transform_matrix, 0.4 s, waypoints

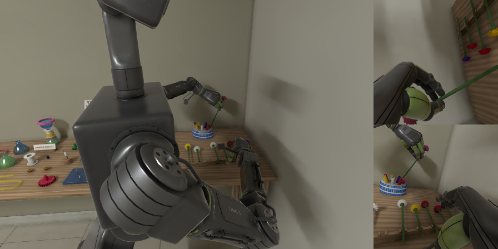R 405 316 116, -11 65 -75, 56 67 49, 96, tips 15 -12 123, 21 106 124, 4 106 125, -13 107 122, -28 104 102. L 460 656 213, 63 32 -71, -46 89 0, 4, tips 15 -37 125, 24 -56 125, 6 -56 126, -10 -41 62, -22 -39 56. Base. Camera 63 -461 637, 16 90 -41, 98 -19 -4
right matrix: -0.820 0.562 -0.112 0.405 0.367 0.665 0.650 0.316 0.440 0.492 -0.751 0.116; gripper: 0.096; thumb: 0.015 -0.012 0.123; index: 0.021 0.106 0.124; middle: 0.004 0.106 0.125; ring: -0.013 0.107 0.122; little: -0.028 0.104 0.102
left matrix: -0.627 -0.456 0.632 0.460 -0.322 0.890 0.323 0.656 -0.709 -0.001 -0.705 0.213; gripper: 0.004; thumb: 0.015 -0.037 0.125; index: 0.024 -0.056 0.125; middle: 0.006 -0.056 0.126; ring: -0.010 -0.041 0.062; little: -0.022 -0.039 0.056
base: 0.000 0.000 0.000

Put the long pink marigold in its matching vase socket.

left matrix: -0.568 -0.463 0.681 0.487 -0.099 0.859 0.502 0.689 -0.817 0.218 -0.534 0.219; gripper: 0.000; thumb: 0.015 -0.041 0.124; index: 0.024 -0.054 0.125; middle: 0.007 -0.053 0.126; little: -0.021 -0.039 0.057
